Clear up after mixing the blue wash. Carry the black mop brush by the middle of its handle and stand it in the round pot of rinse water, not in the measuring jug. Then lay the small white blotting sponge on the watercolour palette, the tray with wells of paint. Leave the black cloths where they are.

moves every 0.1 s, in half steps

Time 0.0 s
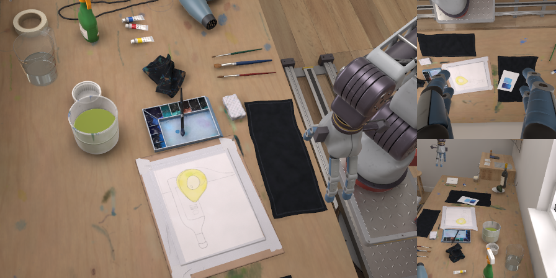C556 R572729391500600500519500402126t518426647i518574647m482574647r482426647e645667451

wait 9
R499502502
R493508510500504500500t500504500i500496500m500496500r500504500
R484516523500510500500t500507500i500493500m500493500r500507500
R473528543500518500500t500510500i500491500m500491500r500509500
R460540559500524500500t500510500i500490500m500490500r500510500
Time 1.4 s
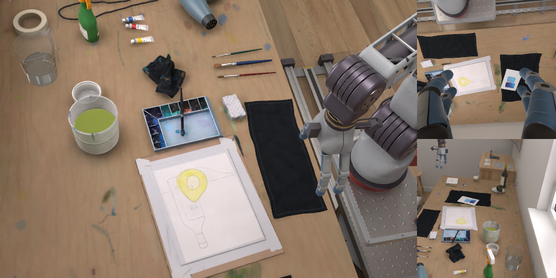C556 R569732396500600500513500401117t518434647i518566647m482566647r482434647e646667451

R451548572500530500500t500508500i500490500m500490500r500510500
R447554577500532500500t500506500i500489500m500489500r500511500
R446556582501534502500t500505500i500489500m500489500r500511500
R446556582502534501500t500506500i500489500m500489500r500511500
R444556582502534501500t500507500i500489498m500489498r500511498
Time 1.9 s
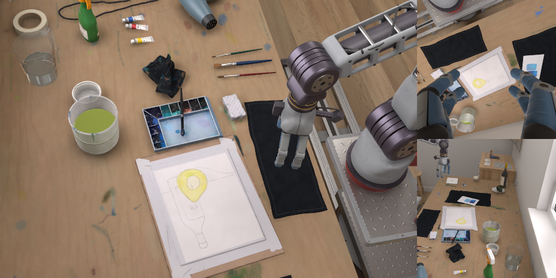C556 R556746416500600500484500401089t518445647i518550647m482550647r482450647e644667447

R444556582501534502500t500507500i500489493m500489493r500511493
R445558584501536502500t500508500i500489489m500489489r500511489
R446558582502536501500t500508496i500490486m500490486r500510486
R444558582502536501500t500509493i500491490m500491490r500509490
R446558582502536501500t500509490i500491495m500491495r500509495
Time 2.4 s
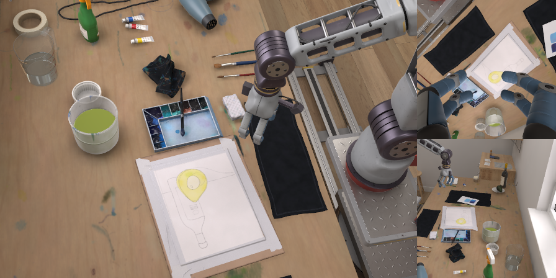C556 R542761437500600500454500411057t518459643i518531632m482531632r482469632e631667444

R444558582502538499500t500509488i500490499m500490499r500510499
R445560580500538500500t500509491i500495500m500495500r500505500
R443560580501540502500t500508495i500495500m500495500r500505500
R445560580502540501500t500507498i500496500m500496500r500504500
R447562579502538501500t500506500
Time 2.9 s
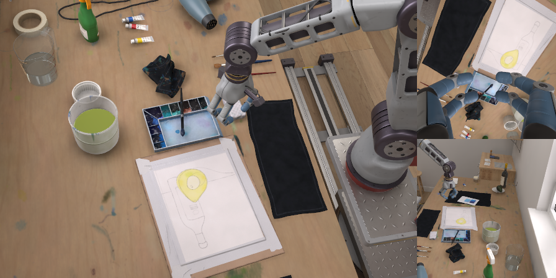C556 R528776458500600499427500432033t518473631i518522631m482522631r482478631e611670448

R447562579502534501500t500505500
R447564579501530502500t500502499i500499499m500499499r500501499
R447566577500528500500t500504498i500495497m500495497r500505497
R449566577500526500500t500501500i500500499m500500499r500500499
R450568574502528501500t500501500i500499500m500499500r500501500
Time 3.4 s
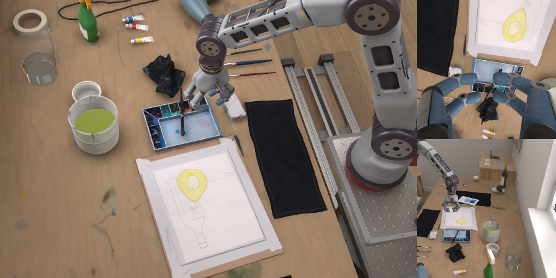C556 R515793478501600499411500455023t518479630i518518629m482518629r482482629e591678457

R451570572502530501500t500501501i500502502m500502502r500498502
R451574570502532501500i500502501m500502501r500498501
R453576571501534502500
R455574569501534502500
R462564558500532500500
